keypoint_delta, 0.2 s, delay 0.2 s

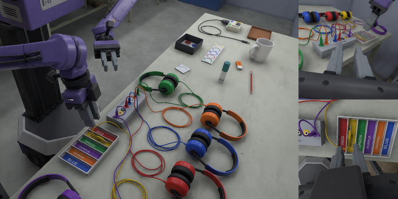R -116 499 469, 23 97 -7, -25 -1 -97, 20. L -94 483 716, 26 14 -95, -96 0 -27, 24. Camera 1327, 6 66 75, 100 -9 0

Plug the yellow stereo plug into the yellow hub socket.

R510500504484503505488502504 L500500500
